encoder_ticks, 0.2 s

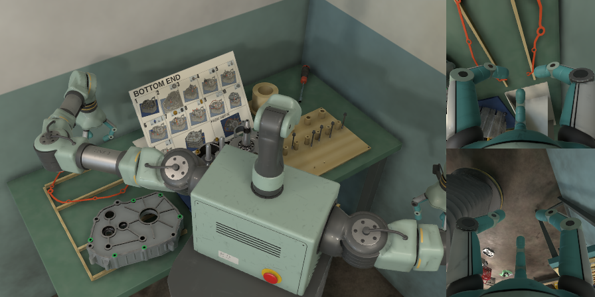R joints 109 75 -109 127 -120 105 -68, 360 -366 189, 0 0 -100, -7 -100 0, 60, tips 0 -38 147, 32 19 147, -33 19 146. L joints 124 104 -122 84 -133 110 18, 256 689 123, 0 -1 -100, 32 95 0, 45, tips 0 33 134, 26 -15 133, -25 -15 133. Torso joints 355. Base. Camera -647 -227 1295, 64 31 -70, 45 -89 0
3283,2903,813,3489,685,3240,1269,60,0,-38,147,32,19,147,-33,19,146,3461,3230,660,3006,532,3302,2254,45,0,33,134,26,-15,133,-25,-15,133,355,0,0,2048

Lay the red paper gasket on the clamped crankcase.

3282,2903,812,3488,685,3240,1269,60,0,-37,147,33,19,147,-33,19,146,3499,3199,541,2882,623,3181,2386,37,0,29,133,22,-12,133,-20,-12,133,354,0,0,2048
